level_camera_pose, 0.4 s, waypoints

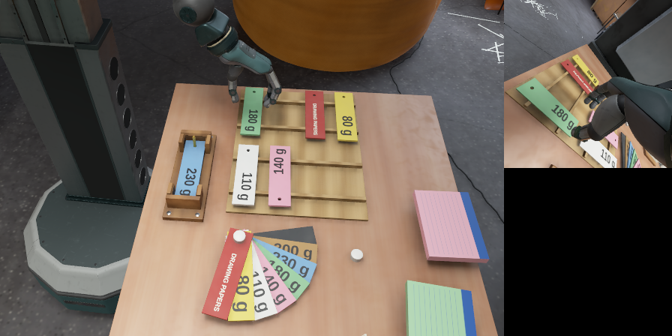R 5 668 767, -3 99 -12, 100 3 -4, 53, tips 15 13 125, 21 81 126, 4 81 126. Base. Camera 1583, 1 76 65, 100 -1 0
R501667442497599488600503496053t500500500i500500500m500500500 B500500500

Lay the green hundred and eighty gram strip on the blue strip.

Rt499500500 B442501479
